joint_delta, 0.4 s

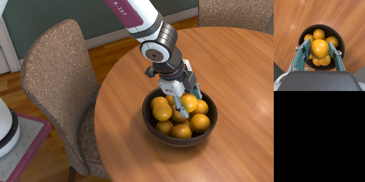R joints 58 28 -7 119 31 12 10, 570 -481 171, 22 -34 -92, -94 18 -29, 54. Torso joints 312. Camera 4 -506 775, 67 21 -71, 30 -95 0

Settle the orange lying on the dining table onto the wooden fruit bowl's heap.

R389544409425528535640498
